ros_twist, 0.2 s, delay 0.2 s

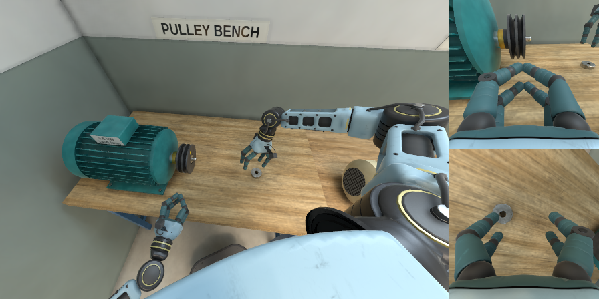R 406 -280 932, -13 28 -95, 9 96 27, 76, tips 18 -46 131, 19 46 131, -19 46 131, -19 -46 131. L 369 53 925, 85 -52 -10, -52 -85 -1, 0, tips 18 4 130, 19 -9 131, -19 -7 131, -19 6 130. Base. Head -22 52. Camera 122 -29 1484, 57 -23 -79, -38 -93 0

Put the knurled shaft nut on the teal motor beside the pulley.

right_twist: {linear: {x: -0.009, y: -0.027, z: -0.042}, angular: {x: -0.28, y: -0.25, z: 0.33}}
right_gripper: {position: 0.076}
right_thumb: {thumb_x: 0.000, thumb_y: 0.000, thumb_z: 0.000}
right_index: {index_x: 0.000, index_y: 0.000, index_z: 0.000}
right_middle: {middle_x: 0.000, middle_y: 0.000, middle_z: 0.000}
right_ring: {ring_x: 0.000, ring_y: 0.000, ring_z: 0.000}
left_twist: {linear: {x: 0.000, y: 0.000, z: 0.000}, angular: {x: 0.00, y: 0.00, z: 0.00}}
left_gripper: {position: 0.000}
left_thumb: {thumb_x: 0.000, thumb_y: 0.000, thumb_z: 0.000}
left_index: {index_x: 0.000, index_y: 0.000, index_z: 0.000}
left_middle: {middle_x: 0.000, middle_y: 0.000, middle_z: 0.000}
left_ring: {ring_x: 0.000, ring_y: 0.000, ring_z: 0.000}
cmd_vel: {linear: {x: 0.000, y: 0.000}, angular: {z: 0.00}}
head: {pan: 0.00, tilt: 0.00}
